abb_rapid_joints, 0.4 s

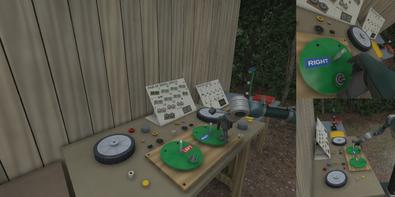R joints -5 44 -23 127 1 -94 81, 392 -261 64, -1 0 -100, 72 -70 -1, 72, tips 15 -12 123, 15 106 124, 6 43 75, -10 40 66, -21 39 60. Torso joints 780. Base. Camera 75 439 501, 77 -56 -31, -60 -80 -5
MoveAbsJ [-4.9,44.0,-23.5,126.8,0.7,-93.8,80.7], vmax, fine, tool0;
g_MoveTo 71.9;
Set_thumb [15.1,-12.3,123.0];
Set_index [15.4,106.0,123.6];
Set_middle [6.2,43.2,75.0];
Set_ring [-9.8,39.8,65.9];
Set_little [-21.1,39.1,59.5];
Set_torso [780.3];
Set_base [0.0,0.0,0.0];

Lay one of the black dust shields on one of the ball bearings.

MoveAbsJ [0.0,43.0,-21.5,129.8,3.6,-101.9,78.7], vmax, fine, tool0;
g_MoveTo 53.8;
Set_thumb [15.1,3.5,124.2];
Set_index [15.5,93.5,125.7];
Set_middle [6.1,43.3,74.2];
Set_ring [-9.8,39.8,65.7];
Set_little [-20.9,39.0,59.6];
Set_base [0.1,-0.1,0.0];
